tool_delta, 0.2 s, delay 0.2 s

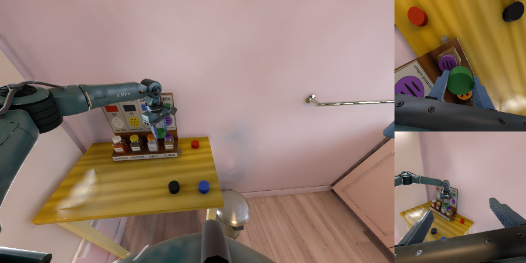R 281 77 159, -67 7 74, 70 -28 66, 110. L -171 384 479, 0 100 -1, -56 -1 -83, 43. Base. Camera 1444, 0 62 79, 100 0 0

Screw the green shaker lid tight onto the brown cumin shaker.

R500500500 L513470510501499513490 B500500500
